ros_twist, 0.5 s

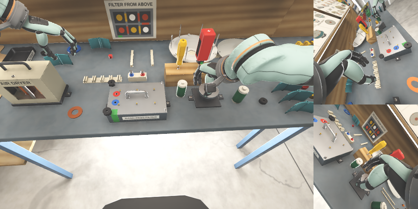R 463 -162 989, 1 1 -100, 97 24 1, 41, tips 12 12 104, 20 66 105, 5 66 105. L 563 261 1053, -1 0 -100, -45 89 0, 40, tips 13 -13 105, 20 -66 105, 5 -66 105. Base. Head -3 46. Camera 145 -4 1347, 59 -3 -81, -5 -100 1

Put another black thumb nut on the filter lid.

right_twist: {linear: {x: 0.014, y: -0.242, z: 0.002}, angular: {x: 0.00, y: 0.00, z: 0.35}}
right_gripper: {position: 0.041}
right_thumb: {thumb_x: 0.000, thumb_y: 0.000, thumb_z: 0.000}
right_index: {index_x: 0.000, index_y: 0.000, index_z: 0.000}
right_middle: {middle_x: 0.000, middle_y: 0.000, middle_z: 0.000}
left_twist: {linear: {x: 0.000, y: -0.001, z: 0.000}, angular: {x: 0.00, y: 0.00, z: 0.00}}
left_gripper: {position: 0.041}
left_thumb: {thumb_x: 0.000, thumb_y: 0.000, thumb_z: 0.000}
left_index: {index_x: 0.000, index_y: 0.000, index_z: 0.000}
left_middle: {middle_x: 0.000, middle_y: 0.000, middle_z: 0.000}
cmd_vel: {linear: {x: 0.000, y: 0.000}, angular: {z: 0.000}}
head: {pan: 0.00, tilt: 0.00}
